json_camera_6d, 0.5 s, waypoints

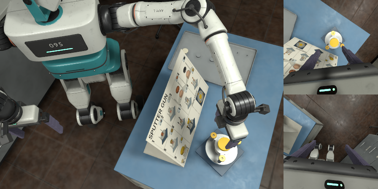R -349 128 844, 12 43 89, -99 13 6, 128. L 299 139 895, 12 44 89, 23 86 -46, 96. Base. Camera 1127, -12 -43 -89
{"right": {"position": [-0.349, 0.128, 0.844], "rotation": [0.091, 0.891, -0.444, -0.989, 0.133, 0.064], "gripper": 0.128}, "left": {"position": [0.299, 0.139, 0.895], "rotation": [0.966, -0.259, -0.003, 0.229, 0.860, -0.455], "gripper": 0.096}, "base": [0.000, 0.000, 0.000]}

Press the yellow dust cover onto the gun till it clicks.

{"right": {"position": [-0.349, 0.129, 0.844], "rotation": [0.091, 0.891, -0.445, -0.989, 0.133, 0.064], "gripper": 0.128}, "left": {"position": [0.294, 0.129, 0.887], "rotation": [0.966, -0.257, -0.002, 0.229, 0.864, -0.447], "gripper": 0.100}, "base": [0.000, 0.000, 0.000]}
